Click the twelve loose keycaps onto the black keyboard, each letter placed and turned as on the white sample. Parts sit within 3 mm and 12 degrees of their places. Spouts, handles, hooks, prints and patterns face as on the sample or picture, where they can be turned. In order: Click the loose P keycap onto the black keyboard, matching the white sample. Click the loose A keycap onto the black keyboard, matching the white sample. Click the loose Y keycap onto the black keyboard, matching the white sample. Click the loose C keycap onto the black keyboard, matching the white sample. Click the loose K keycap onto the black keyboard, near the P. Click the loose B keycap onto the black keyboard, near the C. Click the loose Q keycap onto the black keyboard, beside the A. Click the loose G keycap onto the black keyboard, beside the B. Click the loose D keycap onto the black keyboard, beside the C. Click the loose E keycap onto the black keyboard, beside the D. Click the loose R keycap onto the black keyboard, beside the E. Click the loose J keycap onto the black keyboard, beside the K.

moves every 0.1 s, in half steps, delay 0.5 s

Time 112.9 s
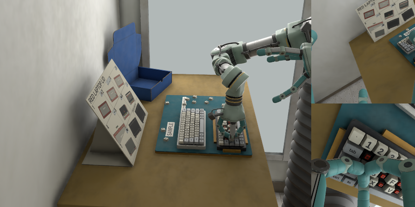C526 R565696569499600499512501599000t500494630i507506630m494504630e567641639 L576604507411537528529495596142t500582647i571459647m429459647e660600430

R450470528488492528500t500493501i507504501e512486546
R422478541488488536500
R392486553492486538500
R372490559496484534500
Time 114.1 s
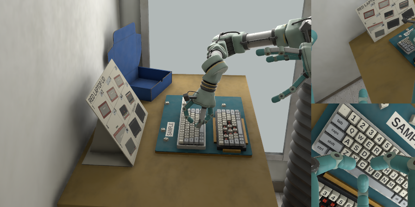C526 R531689585472596493495505600025t500479633i518510633m482510633e571632654 L576604507412537528529495596142t500582647i571459647m429459647e660599430

R462538518504494480500
R482524512502498488500
hold
hold
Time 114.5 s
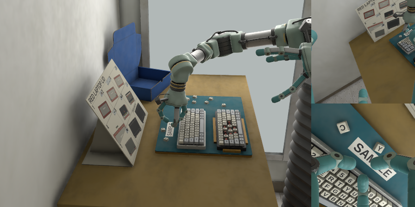C526 R510693594488599498486500599025t500479633i518510633m482510633e567629647 L576604507411537528529495596142t500582647i571459647m429459647e660599430

hold
hold
R502506500t500506500i496497500m504498500
R502512500
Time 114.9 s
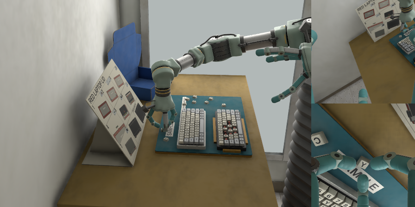C526 R503699597500600500483500599025t500479633i518510633m482510633e563629635 L576604507412537528529495596142t500582647i571459647m429459647e660599430

Rt500506500i496498500m505498500
Rt500504500i495498500m505498500
Rt500504500i495498500m504497500
Rt500499500i496497500m500499500
Rt500501498i497498497m503498497
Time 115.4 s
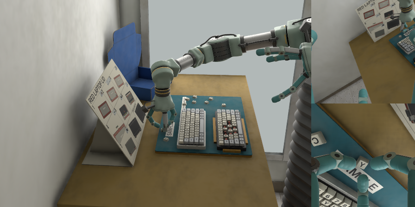C526 R503699598500600500484500599024t500481633i517510633m483510633e562629634 L576604507411537528529495596142t500582647i571459647m429459647e660599430

R504496500500500502500t500503496i495497495m506497495
R516478500500502510500t500505497i494497495m507497495
R530456498498504518500t500504498i495498496m506497496
R554444498496506526500
